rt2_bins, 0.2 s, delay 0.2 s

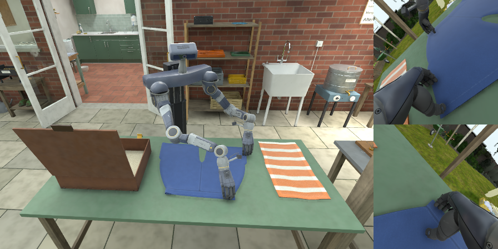R 721 -111 816, 0 0 -100, 95 -31 0, 60, tips 15 9 125, 21 84 125, 4 84 125, -12 85 122, -28 87 109. L 498 226 816, 0 0 -100, -74 67 0, 60, tips 15 -9 124, 21 -85 126, 4 -84 125, -12 -85 121, -28 -87 109. Base. Camera 1283 -701 1744, -74 43 -52, 51 86 -2

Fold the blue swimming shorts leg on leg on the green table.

0 128 128 128 128 128 128 150 129 139 127 128 123 128 128 125 127 128 127 128 128 127 128 128 128 127 128 128 128 158 128 115 126 128 134 127 128 131 127 128 129 128 128 129 128 128 128 128
